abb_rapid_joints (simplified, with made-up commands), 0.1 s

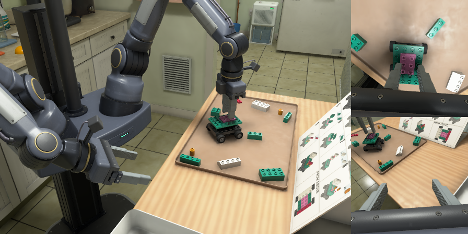R joints 31 27 23 116 54 37 -127, 467 -112 131, 33 80 -50, 92 -38 0, 87. L joints -8 22 -21 104 -15 52 61, 434 305 95, 0 0 -100, 89 -45 0, 31. Torso joints 522. Base. Camera 936 -464 609, -60 62 -51, 72 69 -1
T_ROB_R: MoveAbsJ [31.3,27.2,23.1,116.1,53.6,36.9,-126.8], v10, fine, tool0;
T_ROB_R: g_MoveTo 87.0;
T_ROB_L: MoveAbsJ [-7.5,22.4,-20.9,104.0,-15.3,51.7,60.9], v10, fine, tool0;
T_ROB_L: g_MoveTo 30.9;
Set_torso [521.6];
Set_base [0.0,0.0,0.0];

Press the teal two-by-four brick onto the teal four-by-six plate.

T_ROB_R: MoveAbsJ [31.3,27.3,23.1,116.0,53.5,36.9,-126.7], v10, fine, tool0;
T_ROB_L: MoveAbsJ [-8.4,25.2,-19.6,98.3,-14.3,55.3,60.6], v300, fine, tool0;
